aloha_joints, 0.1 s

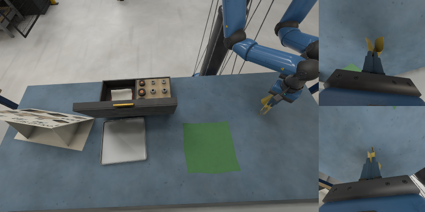R joints -26 23 87 2 -106 -107, 529 15 149, 5 6 -100, -72 -69 -8, 4. L joints -18 3 114 2 -104 -28, 466 83 150, 20 -10 -97, 71 70 7, 4. Torso joints 802. Base. Camera 822 -533 788, -46 0 -89, 8 100 -4
[-0.312, 0.058, 1.985, 0.038, -1.814, -0.481, 0.05, -0.462, 0.408, 1.515, 0.031, -1.851, -1.867, 0.04, 0.802, 0.000, 0.000, 0.000]

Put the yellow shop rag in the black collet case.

[-0.341, 0.060, 2.035, 0.011, -1.811, -0.573, 0.01, -0.443, 0.348, 1.662, 0.022, -1.858, -1.784, 0.00, 0.802, 0.000, 0.000, 0.000]
